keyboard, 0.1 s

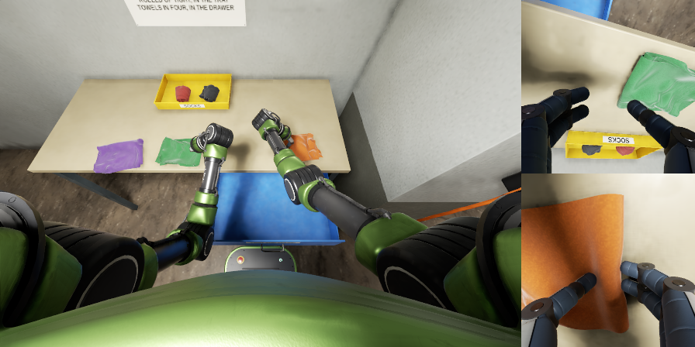R 109 805 553, 13 99 2, -98 13 -12, 27, tips 0 -22 145, 12 22 146, -12 22 146. L -243 712 482, -15 90 41, -98 -8 -19, 43, tips 0 31 145, 12 -30 146, -12 -29 147. Base. Head 0 63. Camera 1644, 0 89 45, 100 0 0

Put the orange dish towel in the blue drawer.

R> d1 x9 thumb 0 1 0 index 0 -1 0 middle 0 -1 0
